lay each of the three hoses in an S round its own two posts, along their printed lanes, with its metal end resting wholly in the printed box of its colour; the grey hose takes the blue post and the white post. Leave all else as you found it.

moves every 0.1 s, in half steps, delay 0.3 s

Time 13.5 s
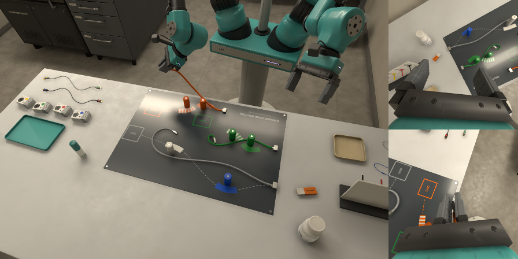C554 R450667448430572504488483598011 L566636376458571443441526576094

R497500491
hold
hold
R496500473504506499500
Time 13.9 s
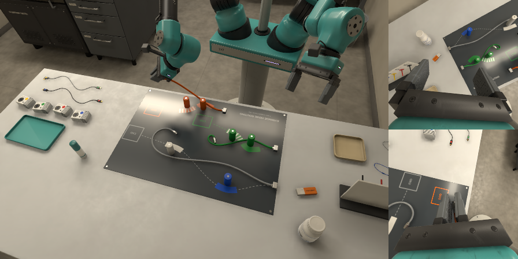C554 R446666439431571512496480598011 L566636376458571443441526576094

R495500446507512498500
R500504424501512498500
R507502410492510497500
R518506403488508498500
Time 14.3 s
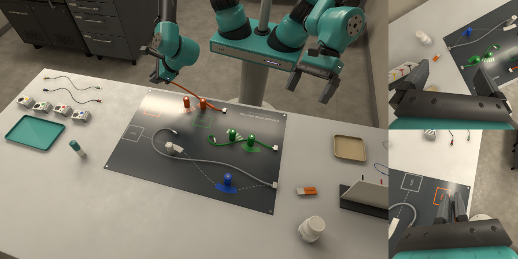C554 R445666432432571517500477597011 L566636376458571443441526576094

R528512406484506497500
R531528415481504494500
R528544423478504490500
R521554437476506490500
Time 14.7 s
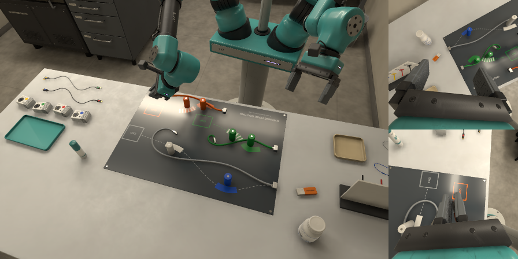C554 R449668412435574516507484599011 L566636376458571443441526576094

R517554451476506490500
R517554457477504488500
R518552464477502488500
R520552467477498488500
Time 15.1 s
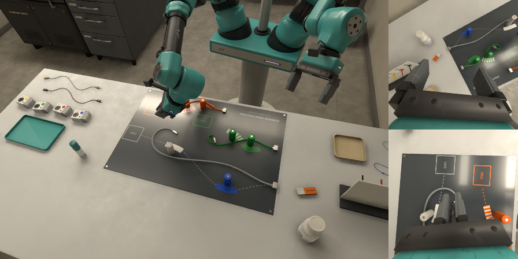C554 R454678398441581506510501599011 L566636376458571443441526576094

R516550472479494489500
R491542489484492492500
R464532507489490496500
R440514533497490501500
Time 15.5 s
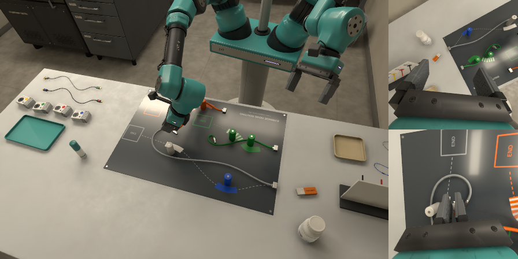C554 R458690391449585491510516598011 L566636376458571443441526576094

R426502555504488506500
R424498574509486510500
R434498583513484511500
R447496590517482512500
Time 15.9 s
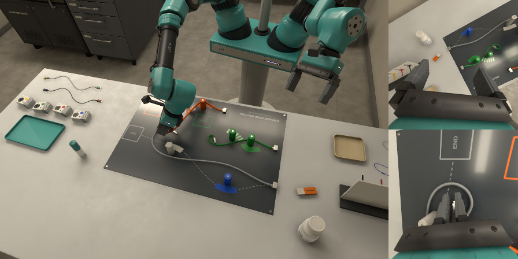C554 R446694397449585485502519598011 L566636376458571443441526576094

R457496597520482511500
R474496601520484511500
R491496602521484513500
R510496602521484513500
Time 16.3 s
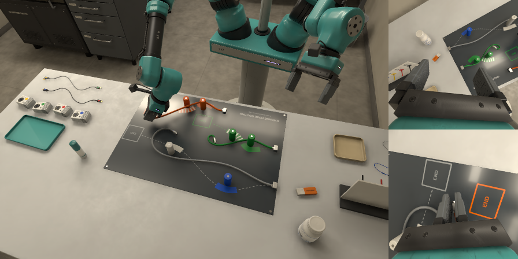C554 R434694416445582487487507599011 L566636376458571443441526576094

R527498596519484513500
R546494589518484515500
R563492576516484516500
R579492560514484515500
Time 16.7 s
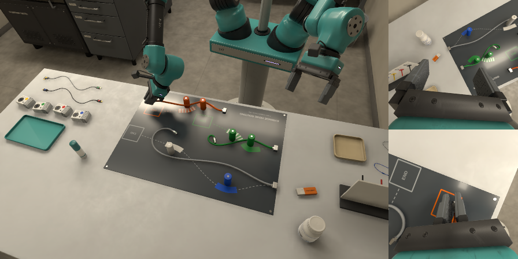C554 R436693438439578490475492596011 L566636376458571443441526576094

R591492543511482516500
R602492524507480517500
R608496505504478514500
R609500484501478509500
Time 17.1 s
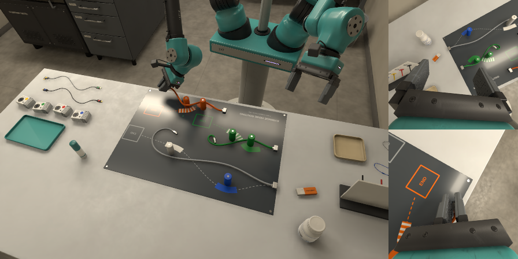C554 R453692452431572489464479591011 L566636376458571443441526576094

R596500471498480506500
R541498484497490503500
R482496504498502499500
R430498512497514495500
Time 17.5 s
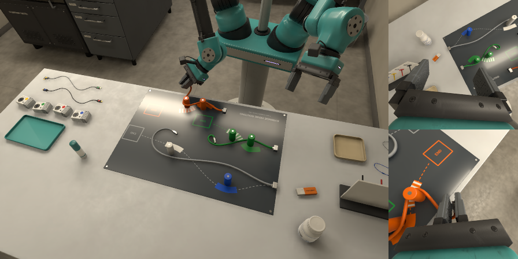C554 R476691449428566478452476584011 L566636376458571443441526576094

R401498507494520492500
R389502492492520487500
R397506474490518486500
R408510452486516485500
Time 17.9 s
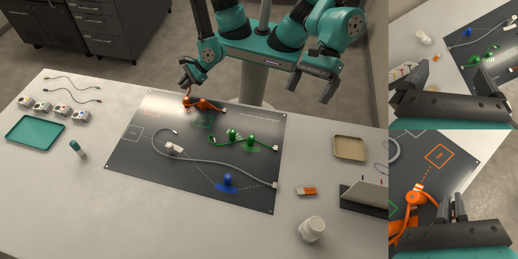C554 R463690450428567481458480589011 L566636376458571443441526576094

R422514436484512486500
R441518431486508487500
R464518437489506488500
R480520453493506489500
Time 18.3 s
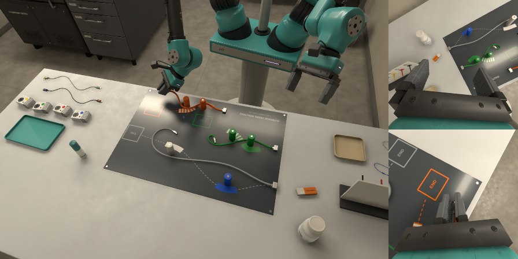C554 R443693440434573483468493595011 L566636376458571443441526576094

R490522467499506489500
R496520480501504490500
R498512489502502494500
R499506496
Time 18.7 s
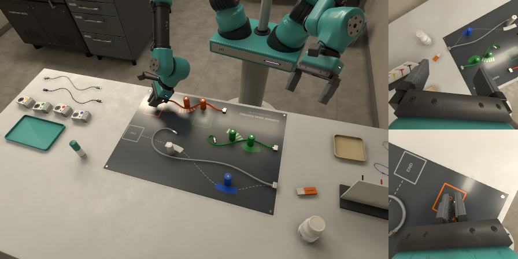C554 R437697430440578483473499596011 L566636376458571443441526576094

R501502498501500498500
hold
hold
R498488499
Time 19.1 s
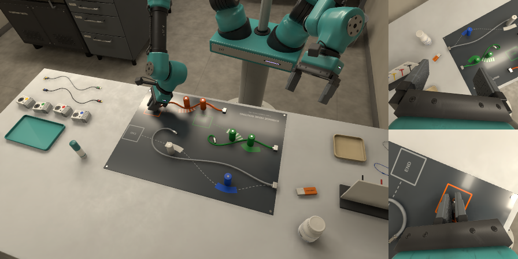C554 R437699428442580485474499596011 L566636376458571443441526576094

R497472495501502503500
R498454482501502504500
R500446468500500506500
R503442453499500510500
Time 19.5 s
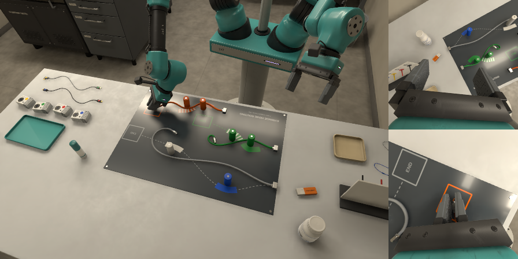C554 R437696428441580485474499597011 L566636376458571443441526576094

R508444439498498512500
R517448432500498513500
R519456437501498515500
R508478465506504515500
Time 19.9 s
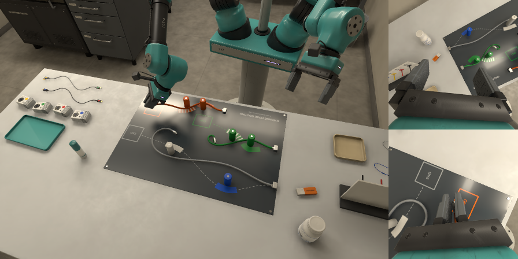C554 R438683418436576485474498597011 L566636376458571443441526576094

R490502499512510515500
R478518520516512514500
R478522528517512512500
R478524533514508509500
